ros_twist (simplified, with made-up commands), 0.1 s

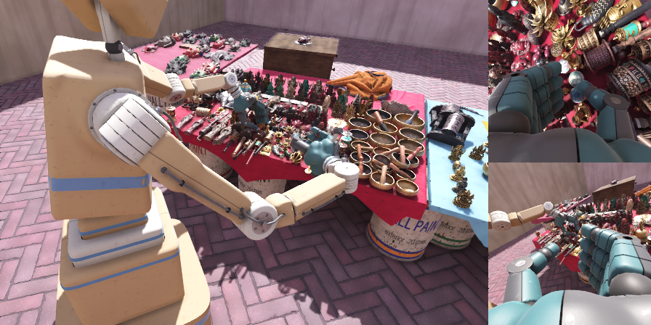R 695 5 650, 11 99 -7, 94 -12 -33, 42, tips 0 -36 180, 43 32 183, 14 32 183, -14 32 183, -43 32 183. L 745 477 483, 50 -36 -78, -86 -28 -42, 28, tips 0 29 180, 43 -25 183, 14 -25 183, -14 -25 183, -43 -25 183. Camera 80 -767 1207, 35 74 -57, 91 -41 4

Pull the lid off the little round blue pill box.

right_twist: {linear: {x: 0.000, y: 0.001, z: 0.000}, angular: {x: 0.00, y: 0.00, z: 0.00}}
right_gripper: {position: 0.042}
right_thumb: {thumb_x: 0.000, thumb_y: 0.000, thumb_z: 0.000}
right_index: {index_x: 0.000, index_y: 0.000, index_z: 0.000}
right_middle: {middle_x: 0.000, middle_y: 0.000, middle_z: 0.000}
right_ring: {ring_x: 0.000, ring_y: 0.000, ring_z: 0.000}
right_little: {little_x: 0.000, little_y: 0.000, little_z: 0.000}
left_twist: {linear: {x: -0.001, y: 0.001, z: 0.000}, angular: {x: 0.00, y: 0.00, z: 0.00}}
left_gripper: {position: 0.029}
left_thumb: {thumb_x: 0.000, thumb_y: 0.000, thumb_z: 0.000}
left_index: {index_x: 0.000, index_y: 0.000, index_z: 0.000}
left_middle: {middle_x: 0.000, middle_y: 0.000, middle_z: 0.000}
left_ring: {ring_x: 0.000, ring_y: 0.000, ring_z: 0.000}
left_little: {little_x: 0.000, little_y: 0.000, little_z: 0.000}
